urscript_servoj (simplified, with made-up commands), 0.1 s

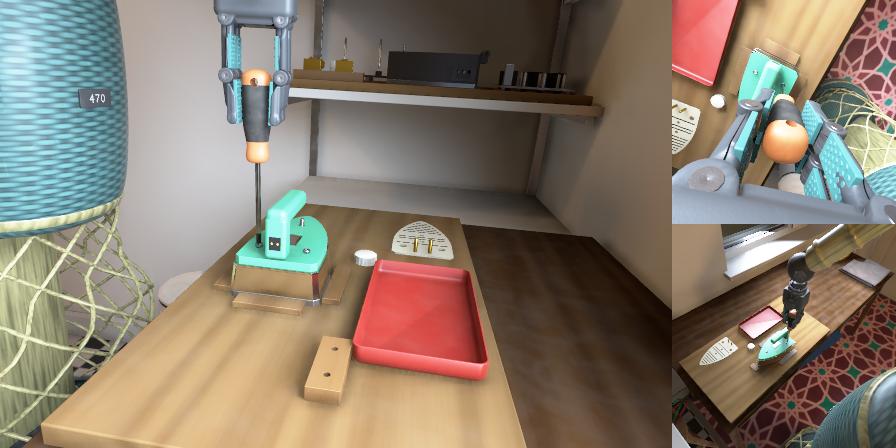R joints 160 14 24 128 -31 -43 115, 542 -112 238, 0 0 -100, -95 -31 0, 31. Torso joints 548. Camera 798 -593 280, -29 90 -31, 94 32 5
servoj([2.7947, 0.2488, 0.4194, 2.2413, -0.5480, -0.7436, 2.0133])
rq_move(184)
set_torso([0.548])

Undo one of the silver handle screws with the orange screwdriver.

servoj([2.7310, 0.3669, 0.5066, 2.2389, -0.7058, -0.8244, 1.6493])
rq_move(196)
